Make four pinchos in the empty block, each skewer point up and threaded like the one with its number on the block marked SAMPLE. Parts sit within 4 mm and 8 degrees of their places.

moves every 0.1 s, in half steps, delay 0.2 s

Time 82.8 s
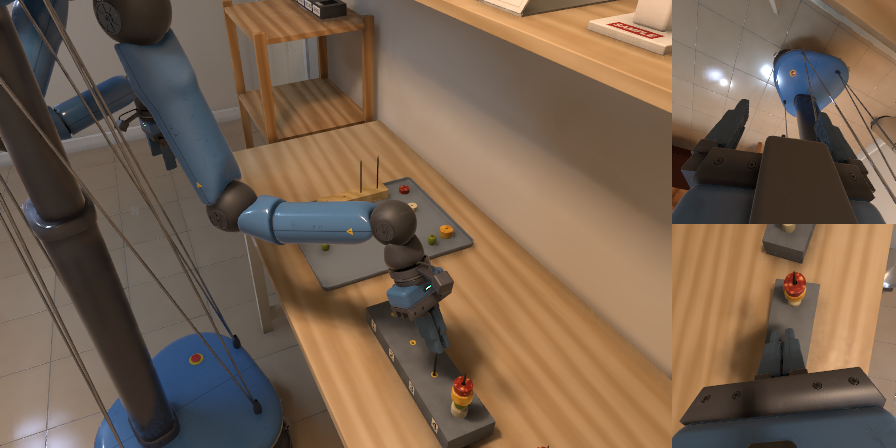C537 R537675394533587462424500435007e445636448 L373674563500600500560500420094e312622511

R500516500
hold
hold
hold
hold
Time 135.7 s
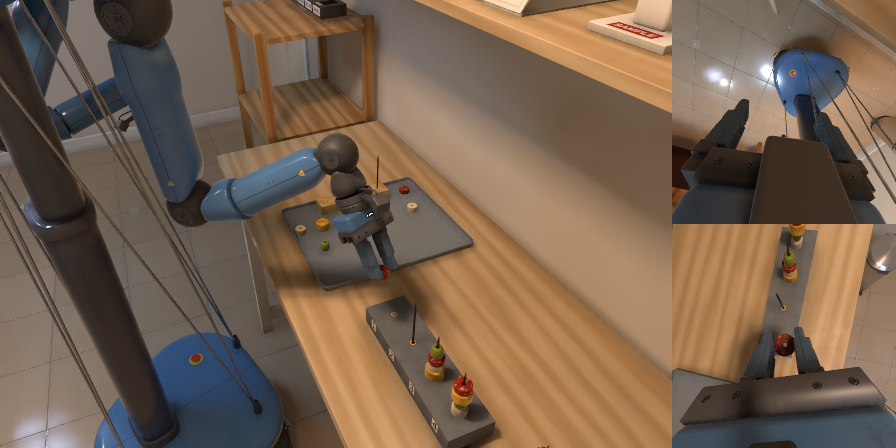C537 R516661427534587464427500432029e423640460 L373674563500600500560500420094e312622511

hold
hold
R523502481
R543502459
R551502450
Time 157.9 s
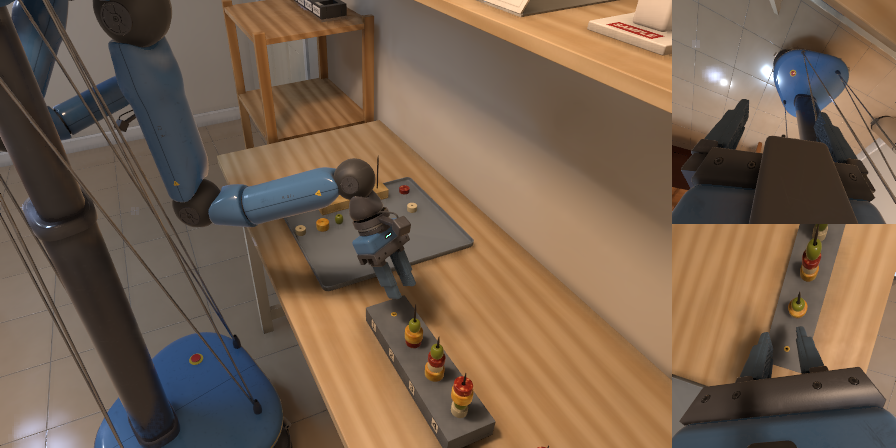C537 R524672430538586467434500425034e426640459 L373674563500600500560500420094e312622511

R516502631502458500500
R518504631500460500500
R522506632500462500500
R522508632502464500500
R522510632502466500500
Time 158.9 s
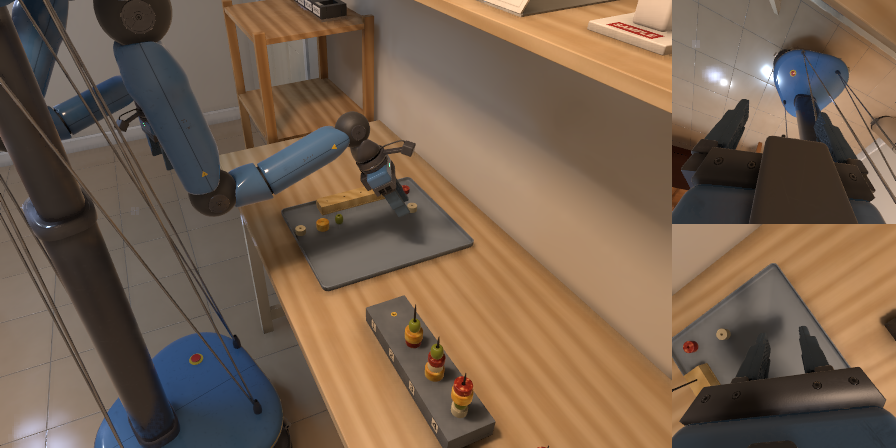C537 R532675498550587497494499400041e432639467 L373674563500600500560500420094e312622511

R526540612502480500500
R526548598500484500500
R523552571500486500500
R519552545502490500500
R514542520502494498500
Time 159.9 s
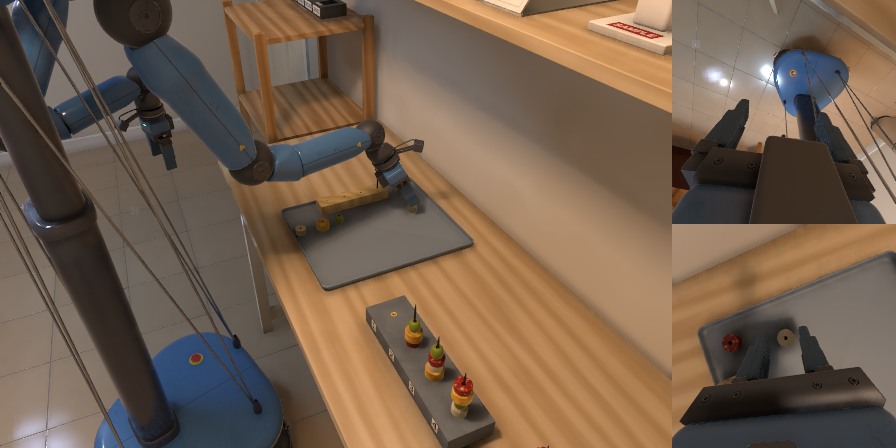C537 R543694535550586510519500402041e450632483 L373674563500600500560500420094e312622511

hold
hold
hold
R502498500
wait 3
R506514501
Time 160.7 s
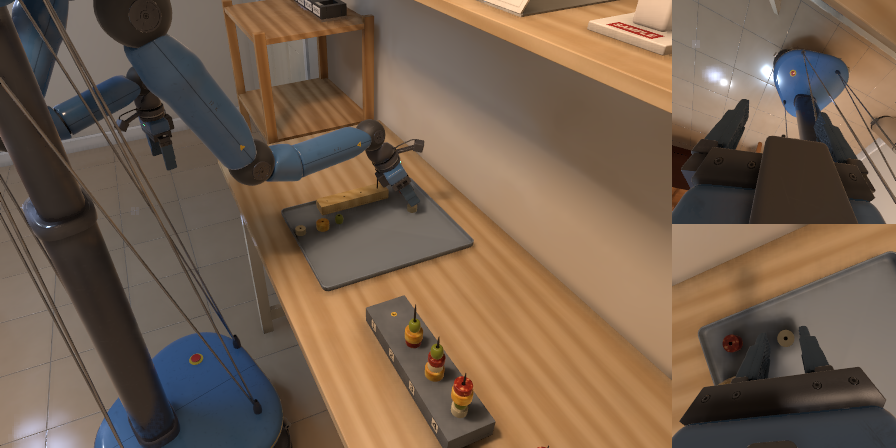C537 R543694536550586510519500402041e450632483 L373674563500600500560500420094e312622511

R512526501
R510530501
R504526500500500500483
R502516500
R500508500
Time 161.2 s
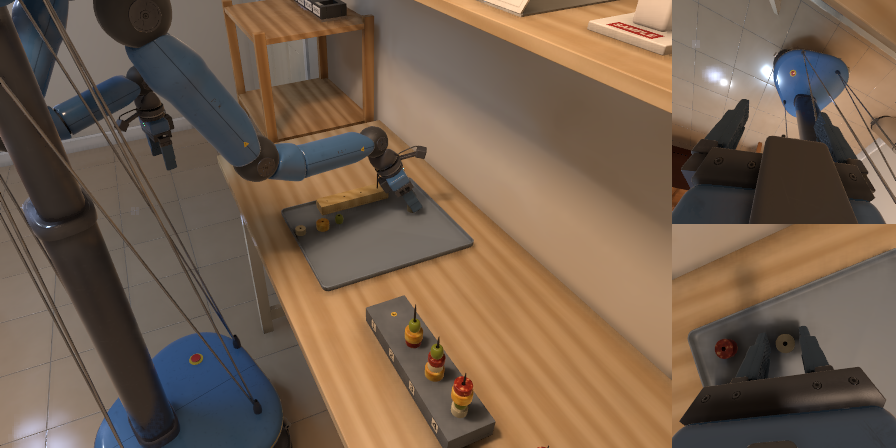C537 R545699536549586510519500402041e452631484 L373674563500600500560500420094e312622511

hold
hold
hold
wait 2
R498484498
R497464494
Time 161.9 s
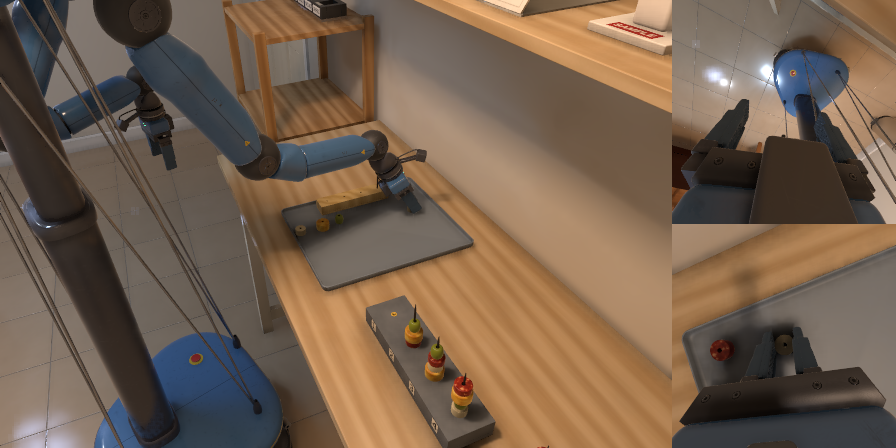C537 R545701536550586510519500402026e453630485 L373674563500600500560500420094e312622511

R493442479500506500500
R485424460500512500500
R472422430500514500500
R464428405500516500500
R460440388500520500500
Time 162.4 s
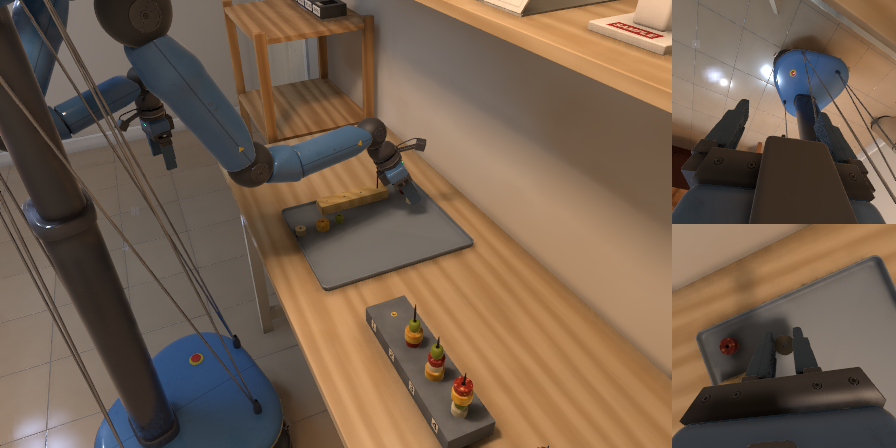C537 R543689531550586508515500401026e448633481 L373674563500600500560500420094e312622511

R456448382500522500500
R453456379498526502500
R453464377498530502500
R453468375498532500500
R451470373500534500500
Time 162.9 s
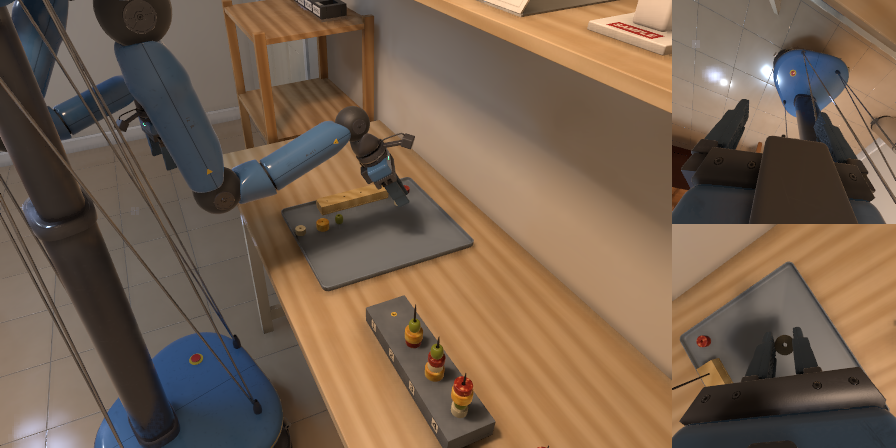C537 R533674505550586500499501400026e432639467 L373674563500600500560500420094e312622511

R452474371500538500500
R456476370498542500500
R460478366498546502500
R467480365498548502500
R478484368498548500500
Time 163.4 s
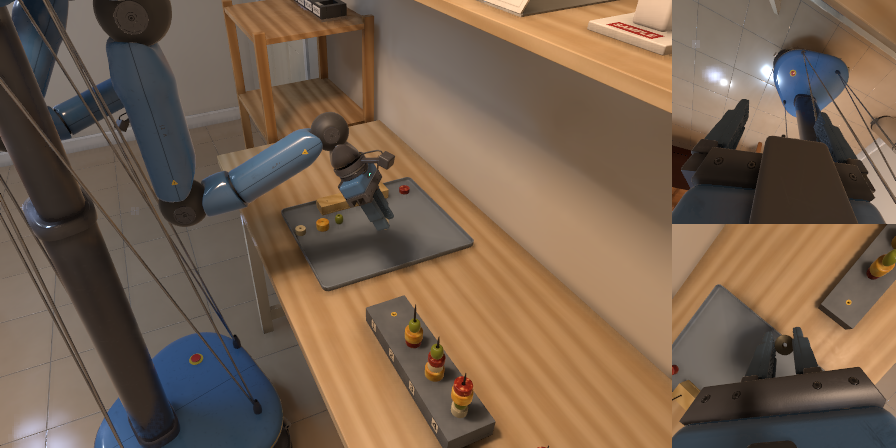C537 R519664467547586482463501407026e418640460 L373674563500600500560500420094e312622511

R489488376498546500500
R503494394498534500500
R514500417498520502500
R519502446500510502500
R516502470500504500500
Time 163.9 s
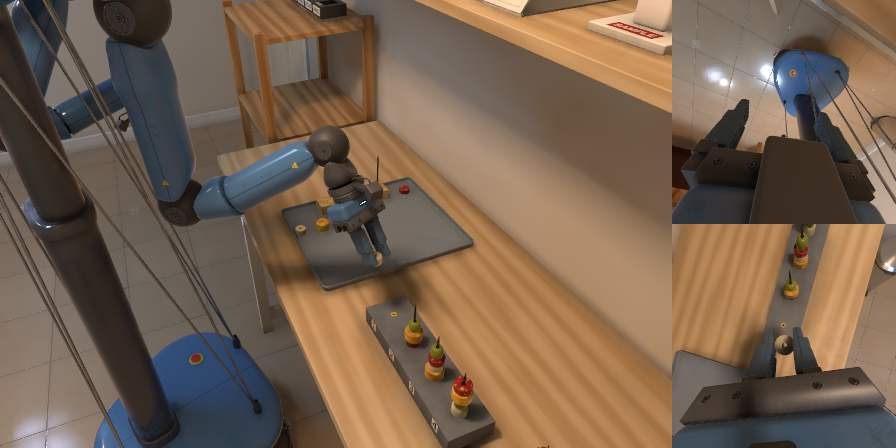C537 R513661436537587466431501427026e419640460 L373674563500600500560500420094e312622511

R508500487
hold
hold
hold
hold
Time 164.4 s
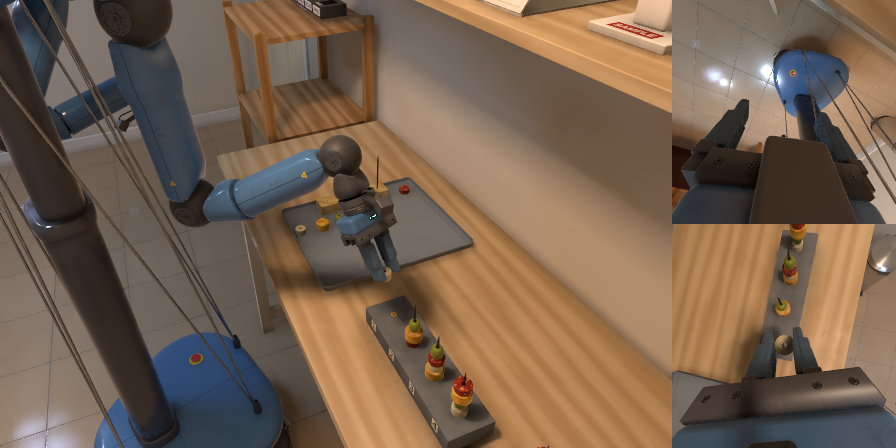C537 R517661425534587464427500432026e424640459 L373674563500600500560500420094e312622511

hold
R521502478
R541502459
R551502450
R548504452
R537506462
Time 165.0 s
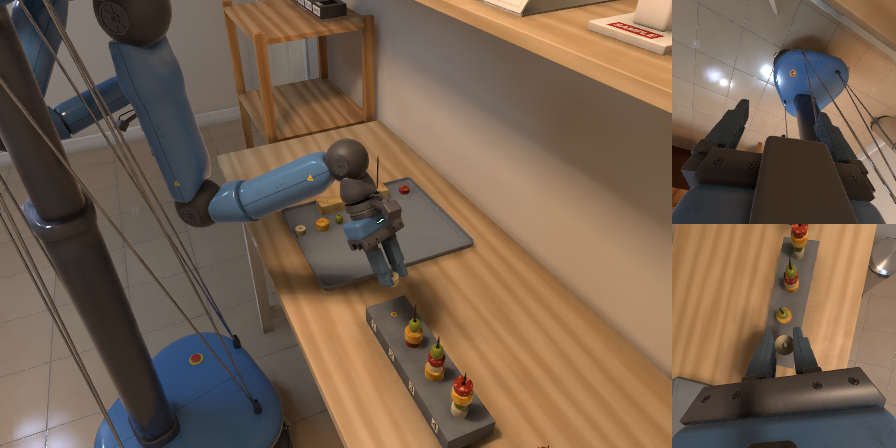C537 R521661421534587464427500432026e429640458 L373674563500600500560500420094e312622511

R523508475
R510510487
R502512496
R500518502
R500524500
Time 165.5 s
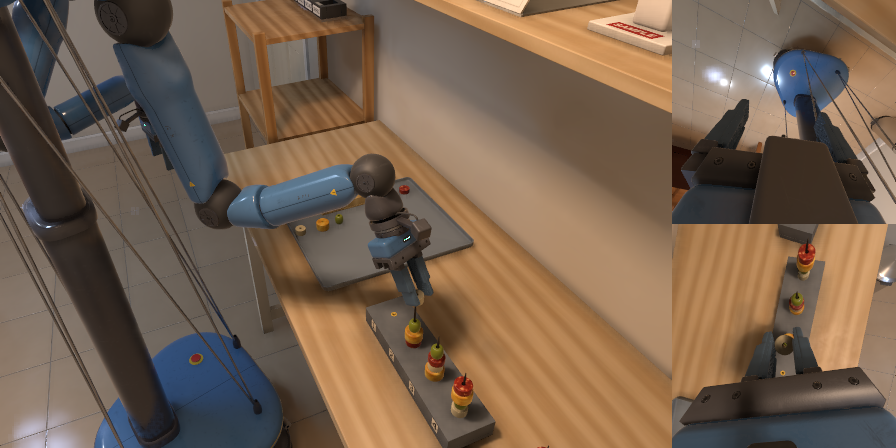C537 R530664412534587464427500432026e438638455 L373674563500600500560500420094e312622511

R500542500
R502556500500500500513
R500544500
R500520500
R500506500
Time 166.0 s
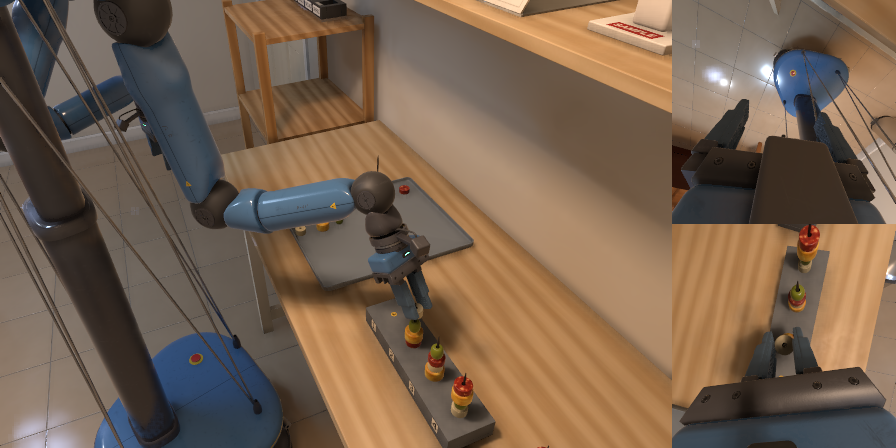C537 R530672412534587464427500432026e436639455 L373674563500600500560500420094e312622511

hold
hold
hold
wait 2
R493490507
R483480520
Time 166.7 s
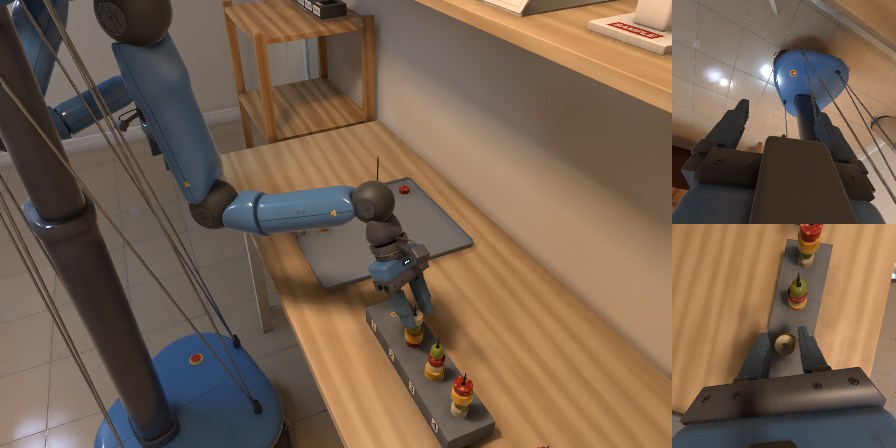C537 R530676412534587464427500432039e435639456 L373674563500600500560500420094e312622511

R471470541500498500500
R460462563500494500500
R459468590500482500500
R462480610500472500485
R467490621500466500500
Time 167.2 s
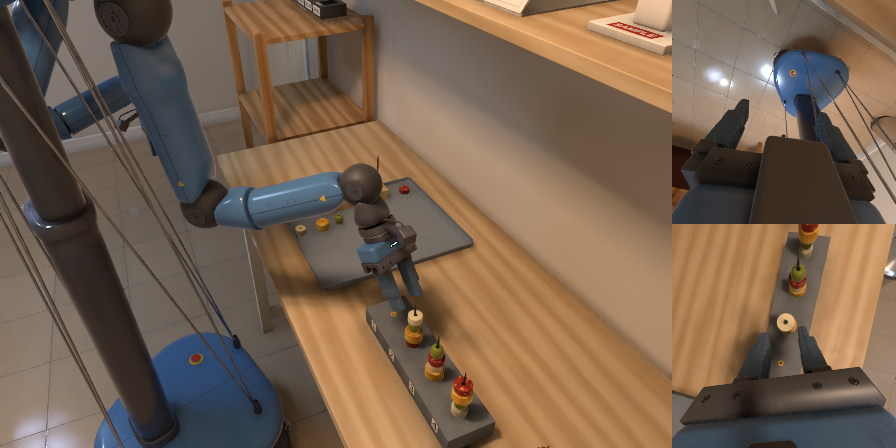C537 R524670420535587464428500430039e429640458 L373674563500600500560500420094e312622511

R470496623500462500500
R474502626500460500500
R476506626502460500500
R476508628502460500500
R476510628502458500500
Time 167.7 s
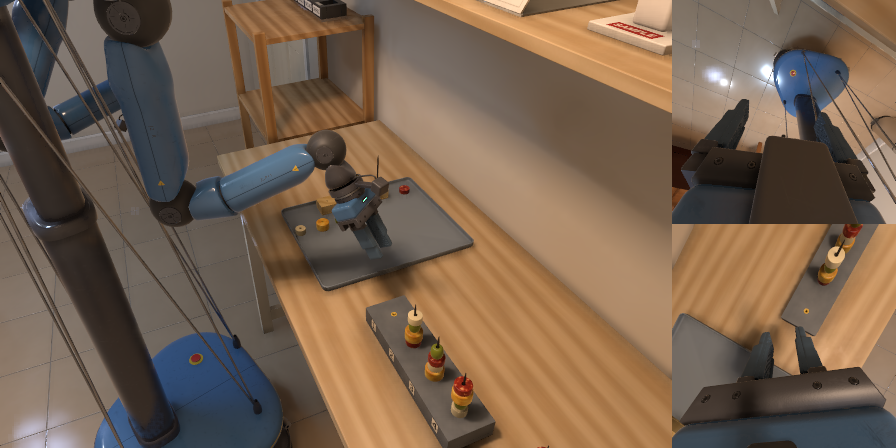C537 R515667453545586476454500411025e413640460 L373674563500600500560500420094e312622511

R476512628502458500500
R478512628500458500500
R478512628500458500500
R480514630502460500500
R482514631502462500500
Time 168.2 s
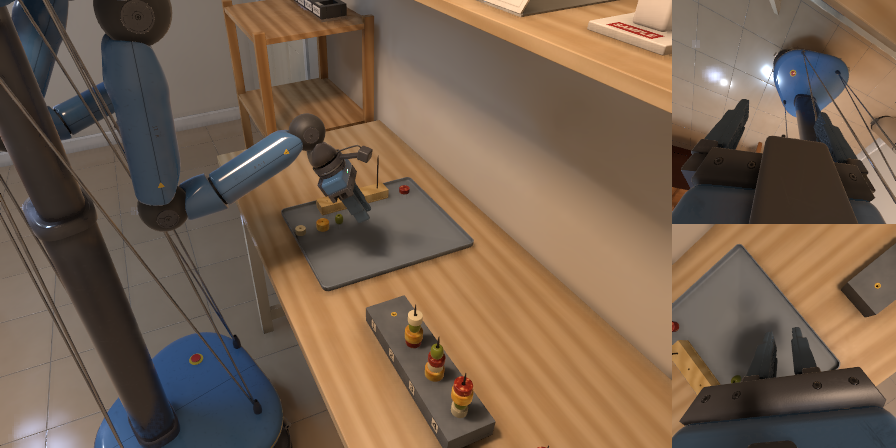C537 R509670487550586495490499400024e410640456 L373674563500600500560500420094e312622511

R482514629502464500500
R486514629502468502500
R492514628502474502500
R505516620502480500500
R519518607500484500500
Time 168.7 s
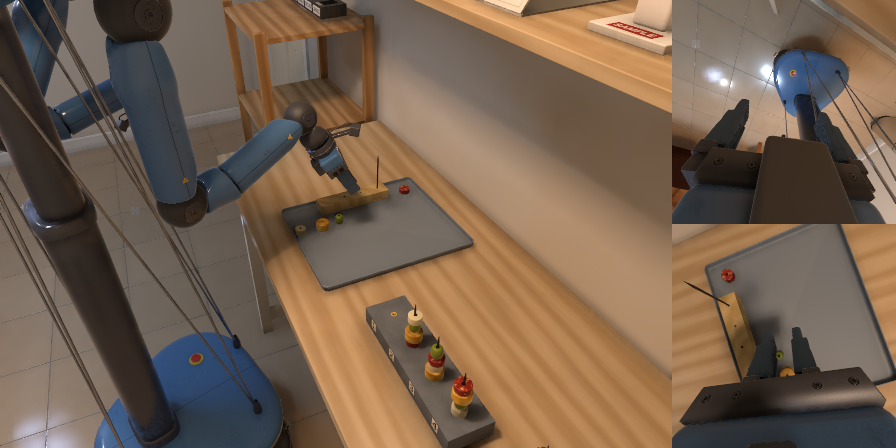C537 R503673522549587512524500403024e419640461 L373674563500600500560500420094e312622511

R530516584500486500500
R537512559502490500500
R532510534502494500500
R522506515
R509502505
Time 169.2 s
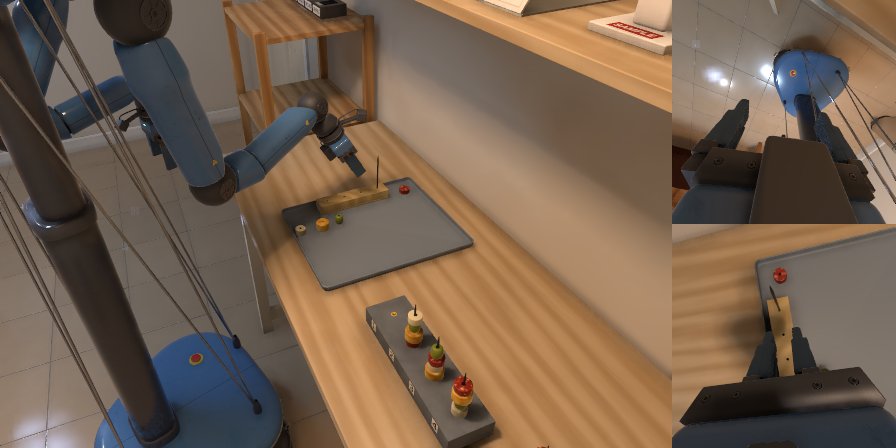C537 R509678548546587518537500407024e431638476 L373674563500600500560500420094e312622511

hold
hold
hold
hold
hold
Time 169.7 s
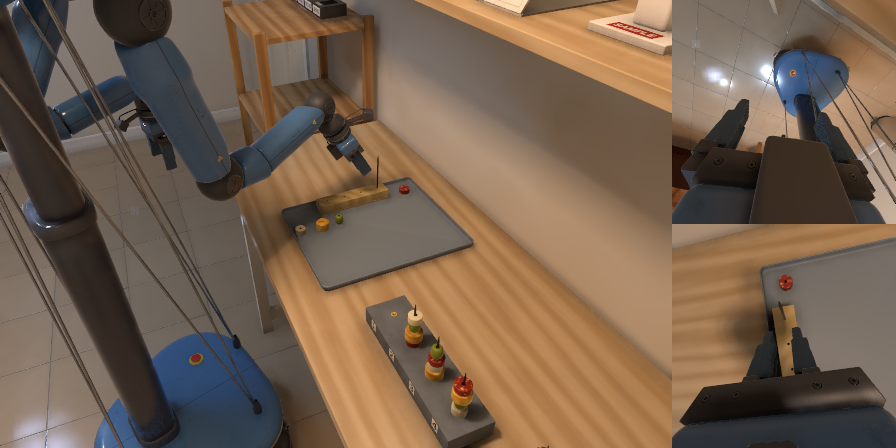C537 R511679550546587519538500408024e434638478 L373674563500600500560500420094e312622511

R523508509
R544516518
R548514518
R536510515
R519504508
hold
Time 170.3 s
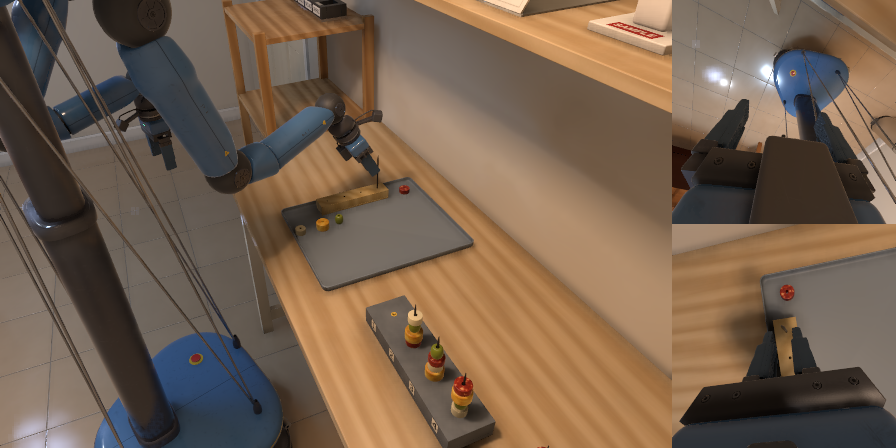C537 R519681553546587519539500408024e439636482 L373674563500600500560500420094e312622511

hold
R498498498500500500476
R500500500
hold
hold
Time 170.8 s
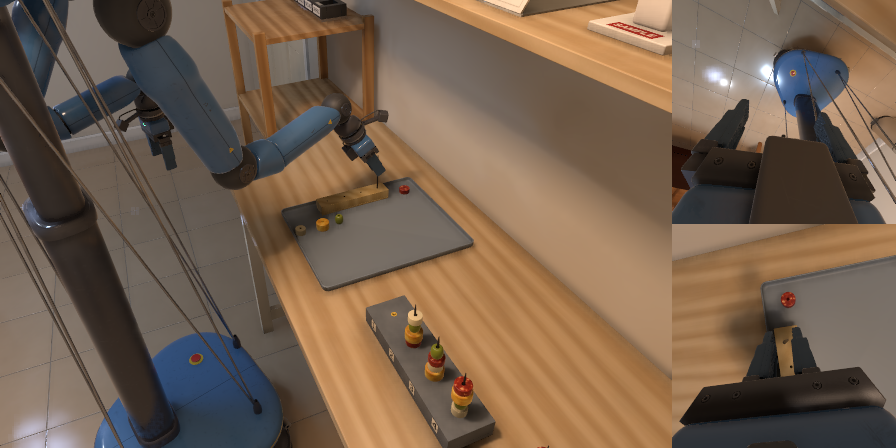C537 R521682554546587519538500408024e440635484 L373674563500600500560500420094e312622511

hold
hold
hold
hold
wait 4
R498492500
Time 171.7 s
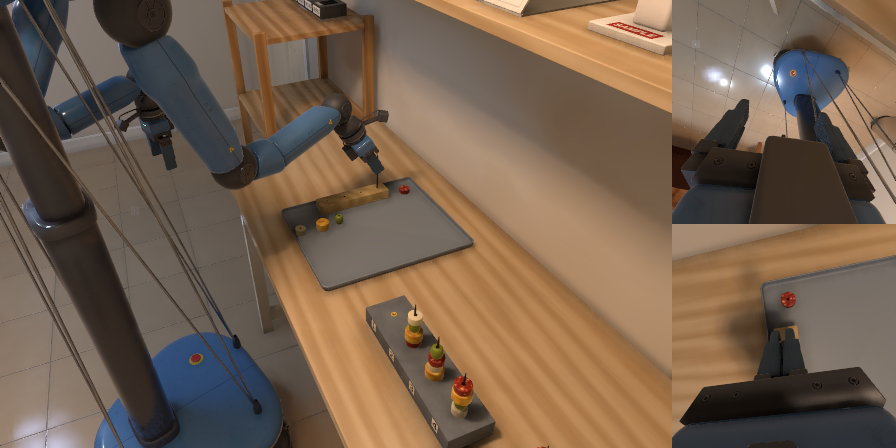C537 R521682554546587519538500408007e440635484 L373674563500600500560500420094e312622511

R498482500
R500466500
R500452498
R499436492500502500500
R497426477500506500500
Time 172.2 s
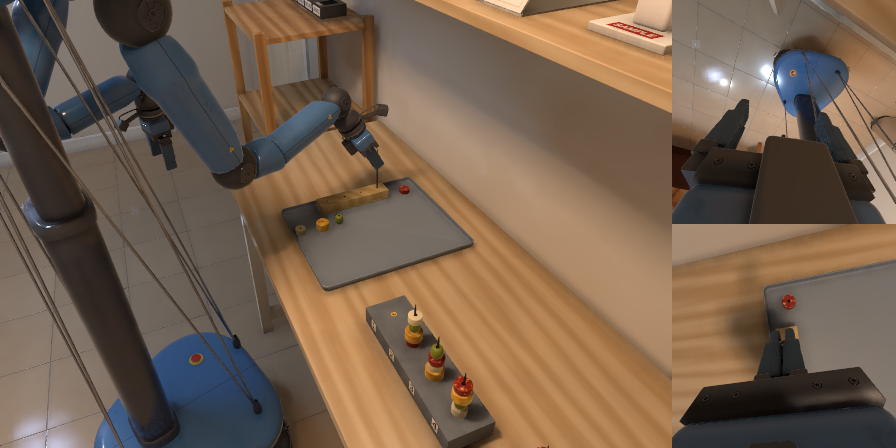C537 R521676554546587519539500408007e440635484 L373674563500600500560500420094e312622511

R494430449500512500500
R490440420500516500500
R485456397500520500500
R483472381498524500500
R482486373498528500500
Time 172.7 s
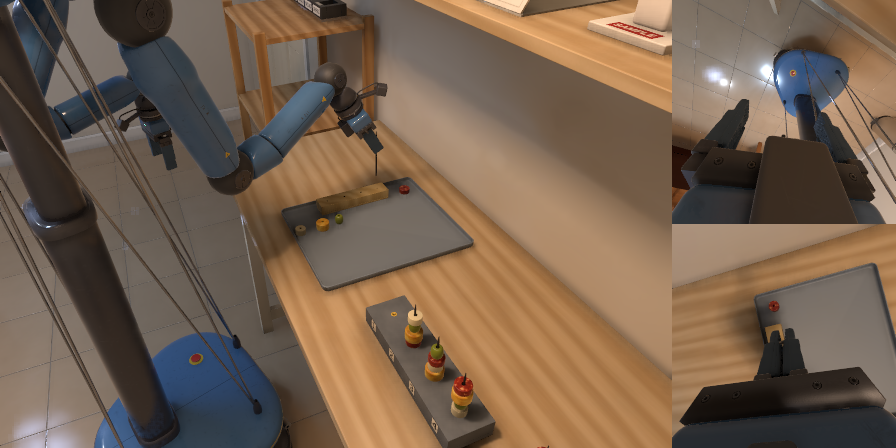C537 R520660543548586516531501405007e439636480 L373674563500600500560500420094e312622511

R482494371498530500500
R482500371500532502500
R482504371500536502500
R484506371498540500500
R484508371498542500500
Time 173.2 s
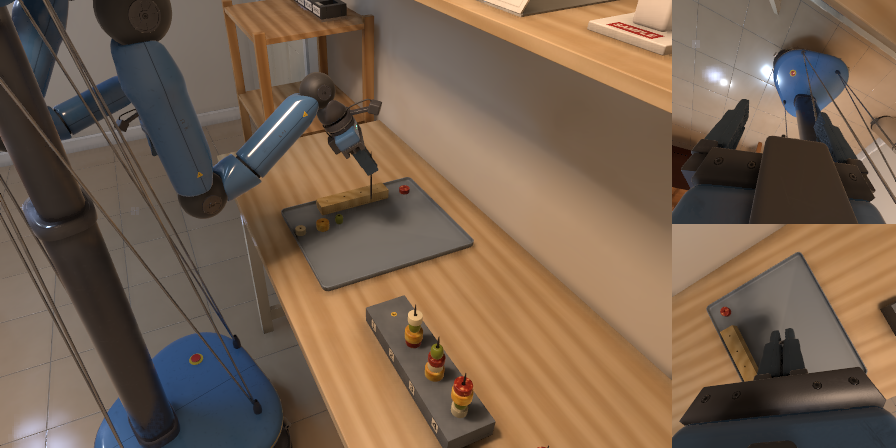C537 R514655506550587502502501400007e427640466 L373674563500600500560500420094e313622511

R484512369498542500500
R484514367498546500500
R486518369498550500500
R490522372498552500500
R499530379498546500500
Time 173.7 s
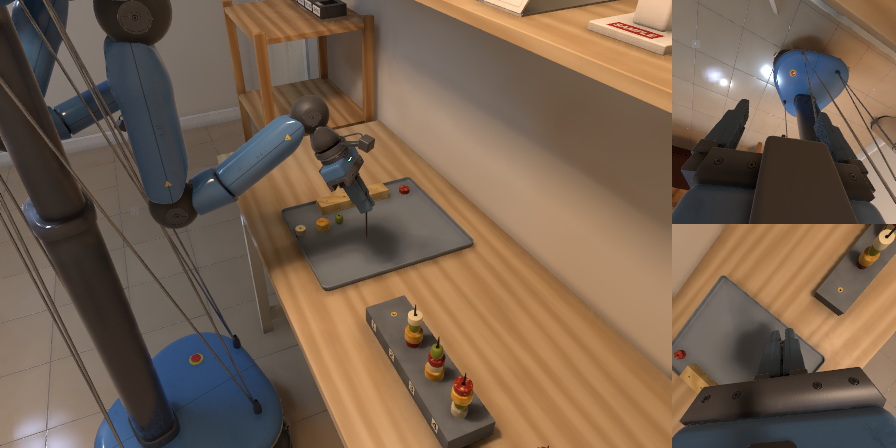C537 R510658470547587482463501407007e414640459 L373674563500600500560500420094e313622511

R506534390498540500500
R513538415498530500500
R518536440498518500500
R517528464500508500500
R512518481
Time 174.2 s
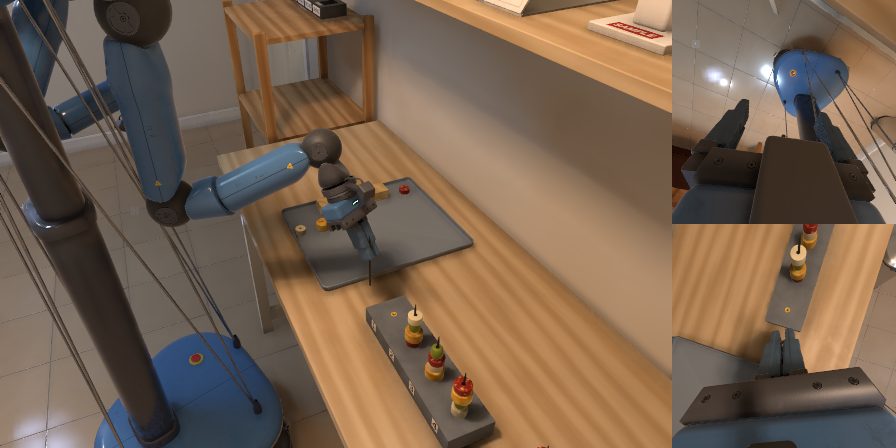C537 R511667442537587466433500426007e413640460 L373674563500600500560500420094e312622511

R507510493
hold
hold
hold
R518500484
R536502468
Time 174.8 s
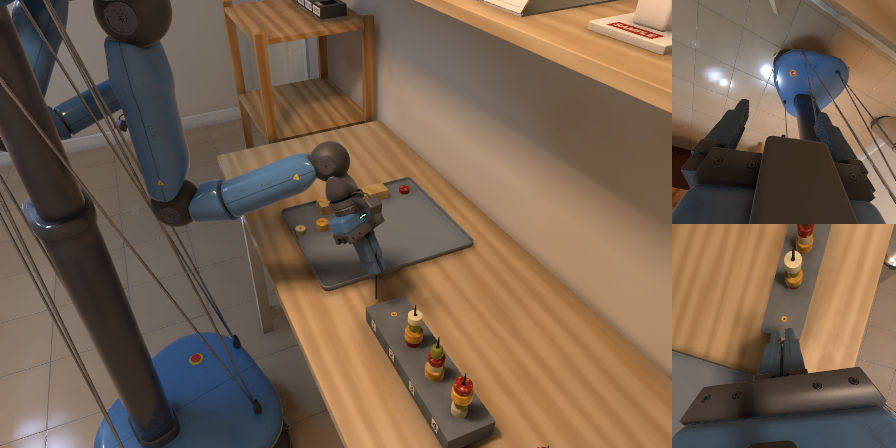C537 R513670439537587466431500428007e415640461 L373674563500600500560500420094e312622511

R538504467
R532506474
R518506482
R509506491
R502508498
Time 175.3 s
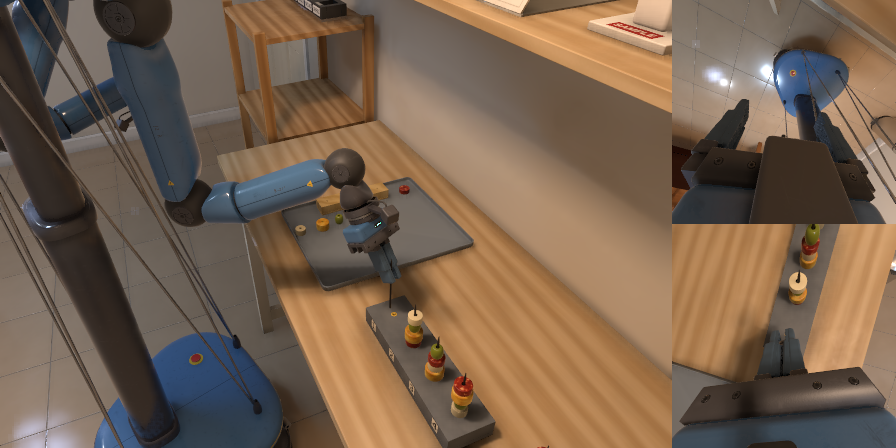C537 R520671433536587466431500427007e422640460 L373674563500600500560500420094e312622511

R500508500
R500512500
R500514500
R500510500
hold
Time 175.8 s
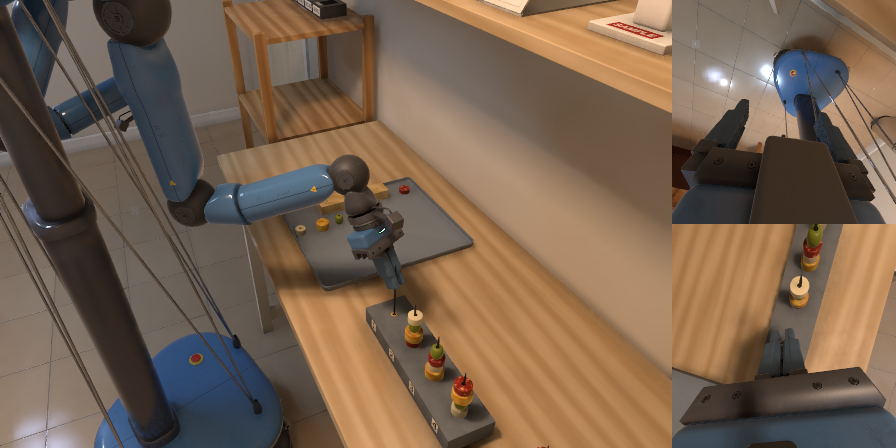C537 R522674431537587466431500428007e423640460 L373674563500600500560500420094e312622511

hold
hold
R500518500
R500534500500500500527
R500528500
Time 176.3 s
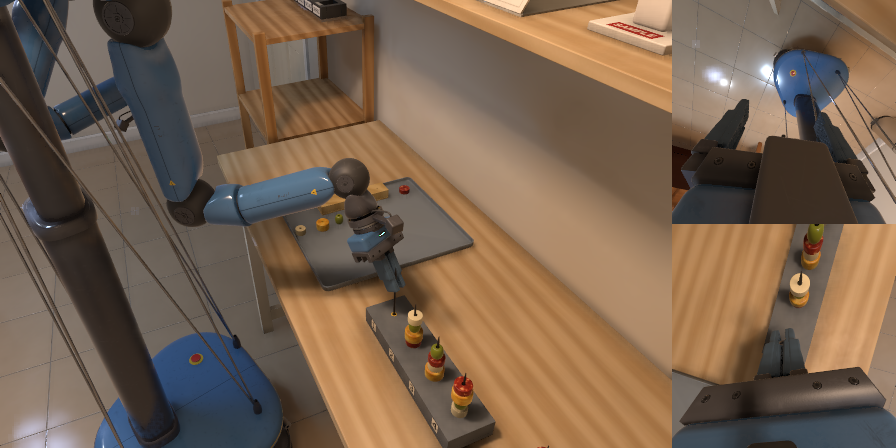C537 R522675431537587466431500427007e423640460 L373674563500600500560500420094e312622511

R500514500
R498506500
hold
hold
hold
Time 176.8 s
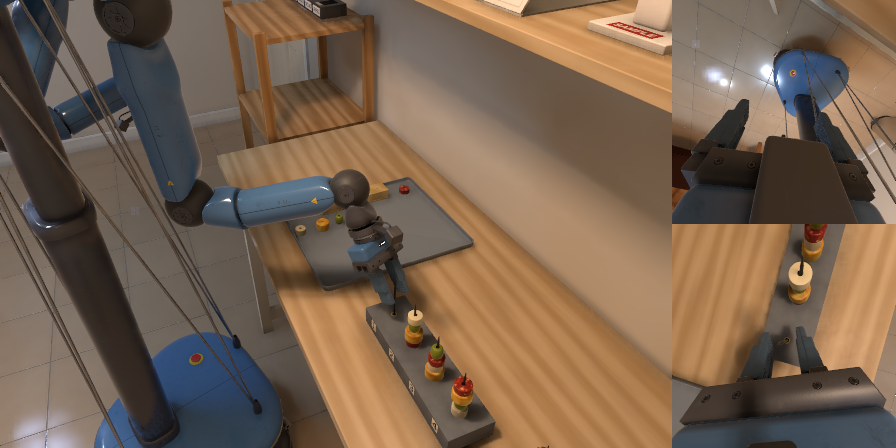C537 R522681431536587466431500428034e422640460 L373674563500600500560500420094e312622511

hold
R502500500
hold
hold
hold
R491490507
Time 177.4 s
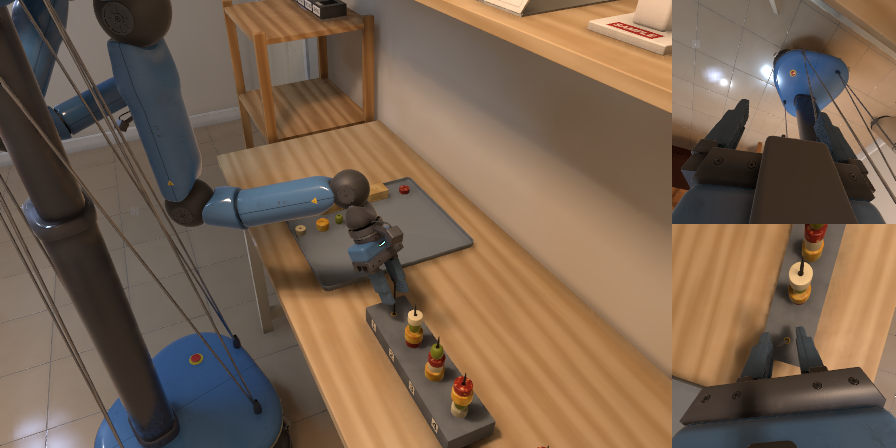C537 R522681431537587466431500427034e422640460 L373674563500600500560500420094e312622511

R482480518
R469470538500496500500
R456464561500492500500
R445470584500478500500
R443480602500464500514
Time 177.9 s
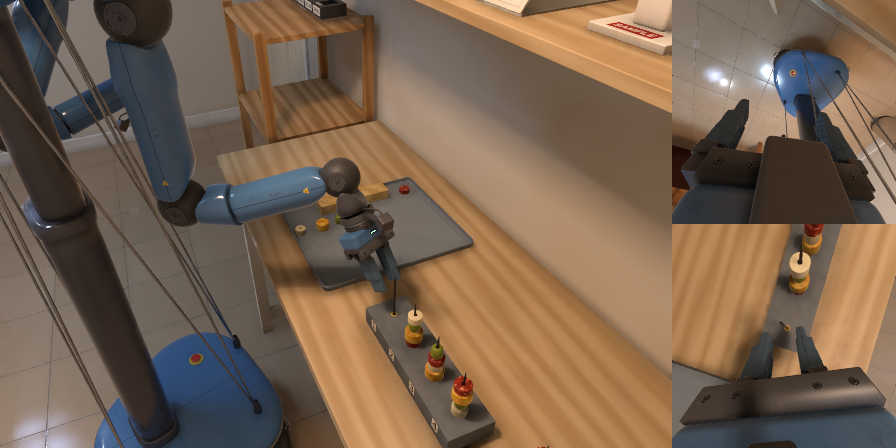C537 R518677435537587466432501427034e418640461 L373674563500600500560500420094e312622511

R444492612500456500500
R443500614500452502500
R447506616500450502500
R449512619502448500500
R449516619502448500500
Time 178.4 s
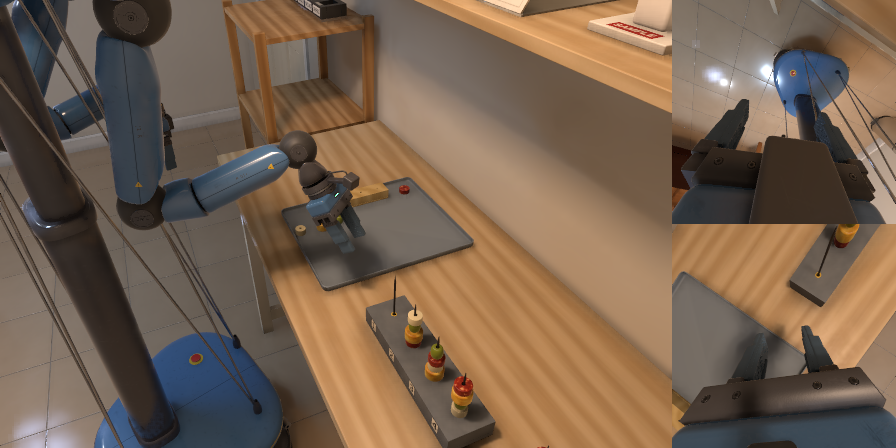C537 R501672466547586481464499407048e400638456 L373674563500600500560500420094e312622511

R451518619502446500500
R451524619502448500500
R453532617502450500500
R460544608502456502500
R472554593502464502500
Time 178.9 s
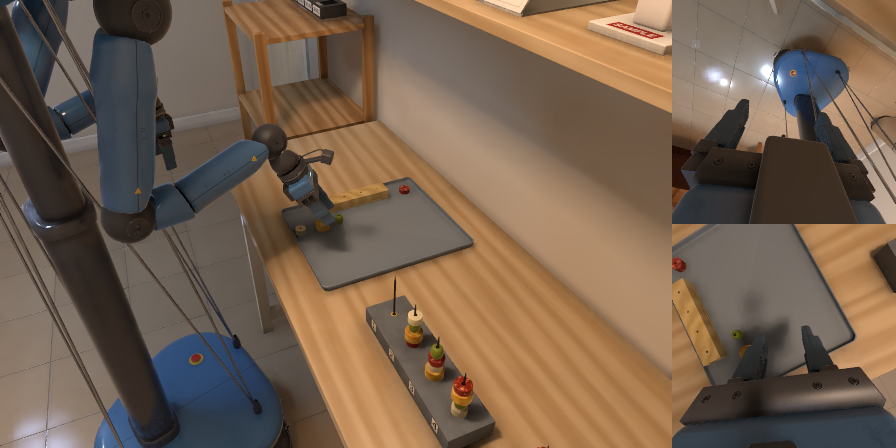C537 R488677498550586505511499401048e398636443 L373674563500600500560500420094e312622511

R485558569502474500500
R495554544502482500500
R499542524500490500500
R501526510500496500500
R502512502
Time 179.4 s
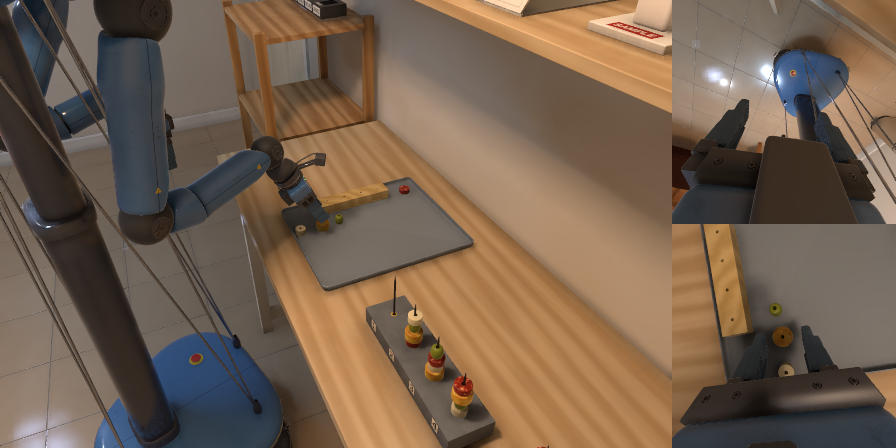C537 R483690517547586518536500407048e405638443 L373674563500600500560500420094e312622511

hold
hold
hold
R502502502
R502506502
R504508502
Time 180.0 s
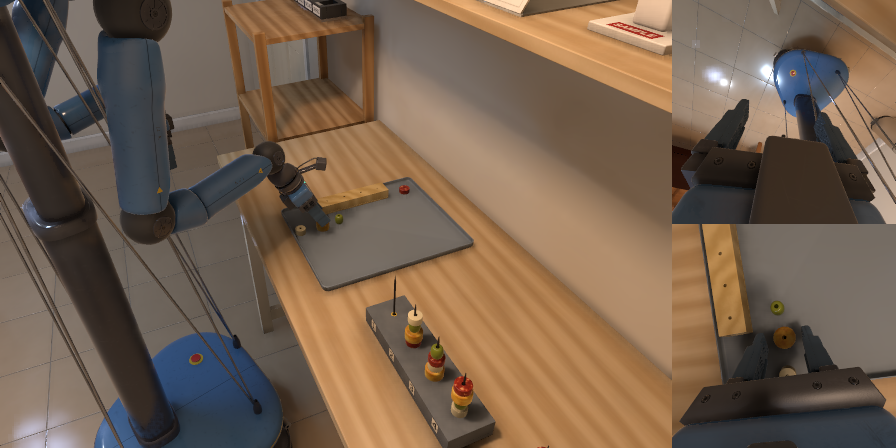C537 R483694518547586519537500407048e406638444 L373674563500600500560500420094e312622511

R504510500
R504510500
R502510502
R502510502
R504510500
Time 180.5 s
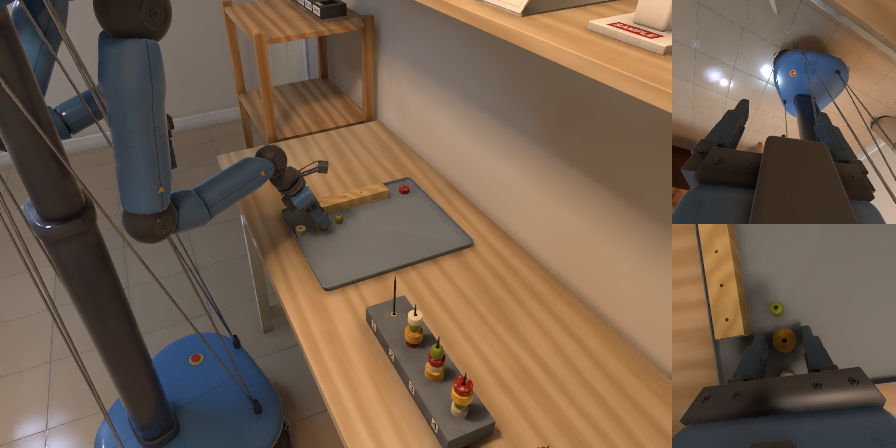C537 R484697518547586519537500407048e407638445 L373674563500600500560500420094e312622511

R504510500
R504510502
hold
R500502500
R500500500500500500482
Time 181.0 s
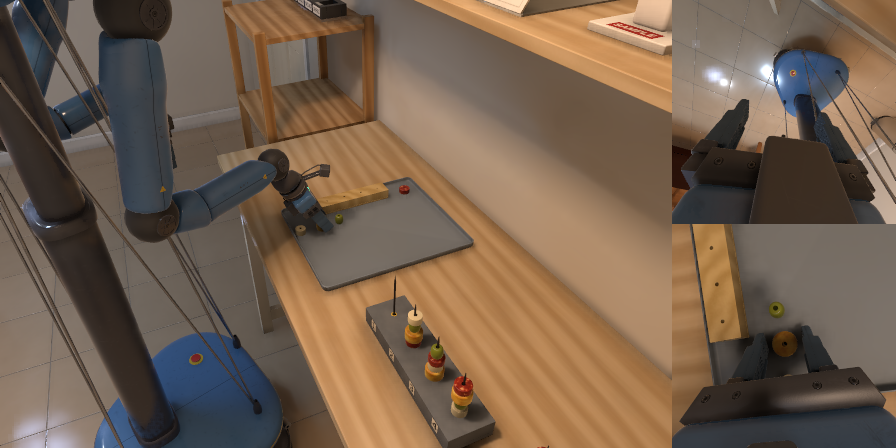C537 R485699519547586519537500407048e407639446 L373674563500600500560500420094e312622511

hold
hold
hold
hold
hold
R500486500
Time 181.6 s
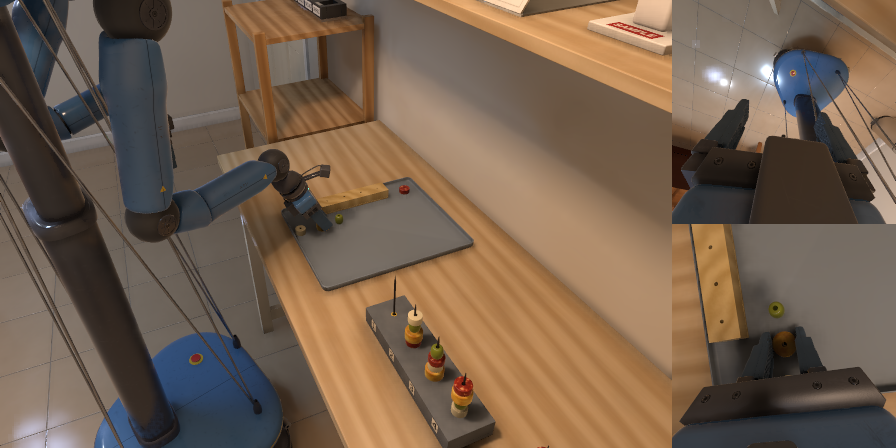C537 R485700519547586519537500407032e407639446 L373674563500600500560500420094e312622511

R500468496500502500500
R504444482500510500500
R509424463500518500500
R514418433500528500500
R519422410500536500500
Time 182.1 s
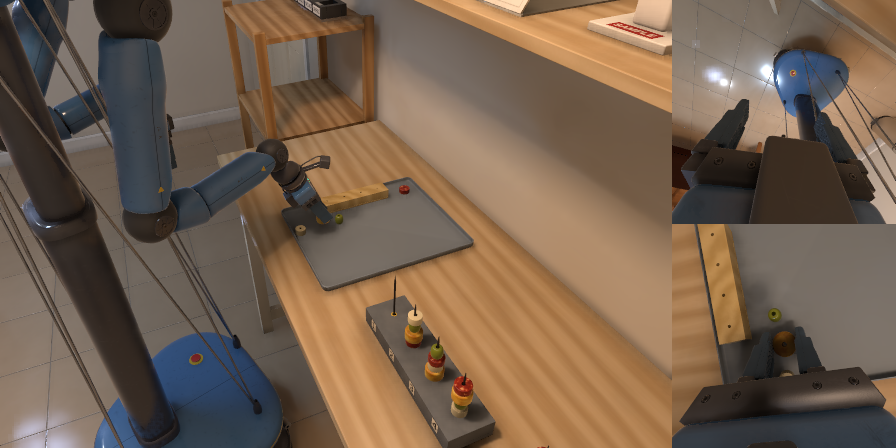C537 R485692517547586517534500406031e407638446 L373674563500600500560500420094e312622511

R523430394500544500500
R527440384500550500500
R529448379498556500500
R530454377498558500500
R532458377498560500500
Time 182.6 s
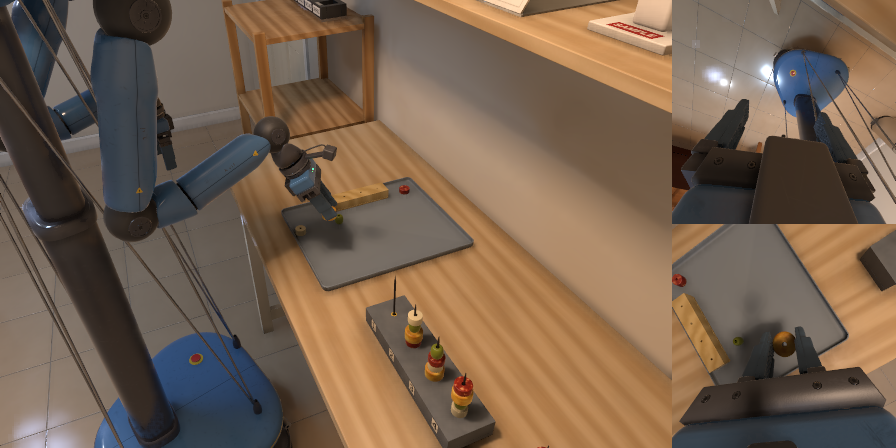C537 R491671489550587498494501400031e398637445 L373674563500600500560500420094e312622511

R534464377498560500500
R539470384498556500500
R542478392498550500500
R541488412498538500500
R539496432498526500500
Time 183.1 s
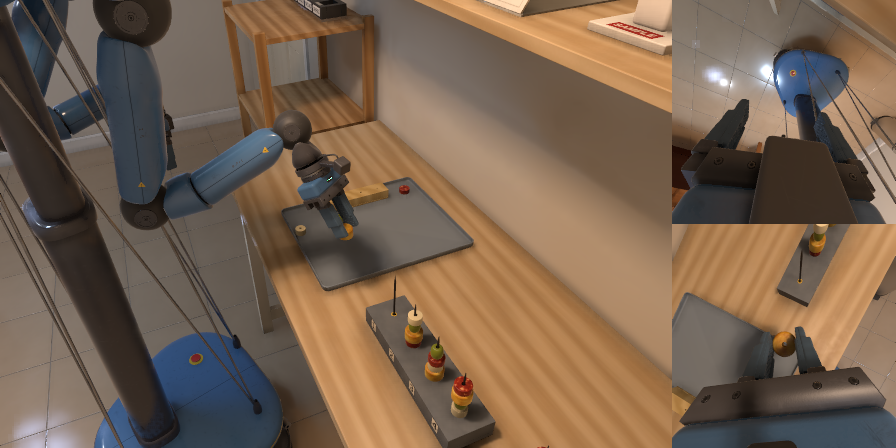C537 R500661457542587472444501417031e402639456 L373674563500600500560500420094e312622511

R530500457
R519500476500504500500
R509500489
hold
hold
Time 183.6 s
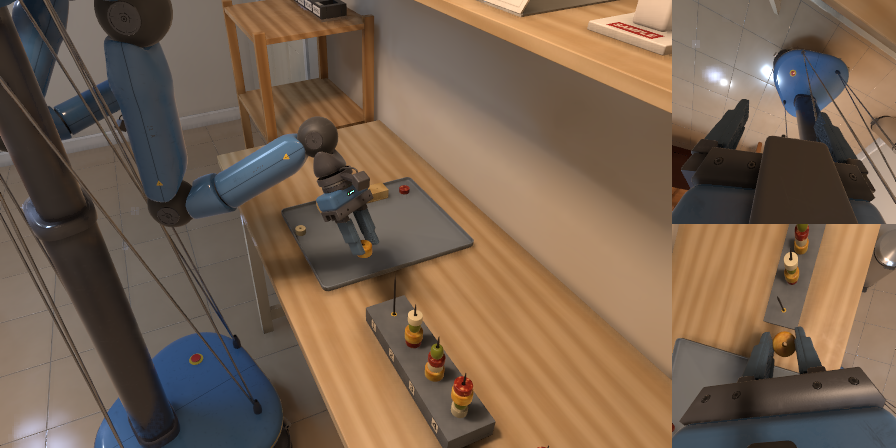C537 R508660443536587466431501428031e413640460 L373674563500600500560500420094e312622511

R522500483
R545502461
R554502452
R552504456
R538506467
